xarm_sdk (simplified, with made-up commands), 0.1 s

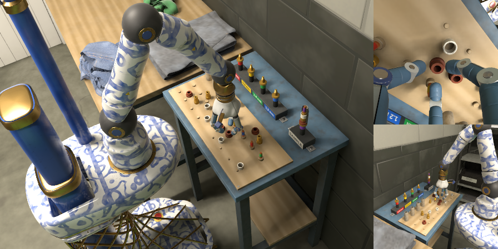R 393 -49 47, -1 0 -100, -26 97 0, 30, tips 0 -23 147, 20 12 147, -20 11 146. Base. Camera 1 -877 1101, 19 65 -74, 89 -43 -14
arm.set_servo_cartesian([392.5, -48.8, 47.3, 179.8, -0.3, -164.9])
arm.set_gripper_position(182)
arm.move_thumb(0.0, -23.3, 146.6)
arm.move_index(20.2, 11.6, 146.9)
arm.move_middle(-20.0, 11.4, 146.5)
base.move(0.0, 0.0, 0.0)

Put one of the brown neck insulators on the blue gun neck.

arm.set_servo_cartesian([392.9, -46.6, 36.1, 179.8, -0.3, -162.4])
arm.set_gripper_position(184)
arm.move_thumb(0.0, -23.4, 147.2)
arm.move_index(20.5, 11.8, 147.0)
arm.move_middle(-20.1, 11.9, 146.7)
base.move(0.2, 0.0, 0.0)
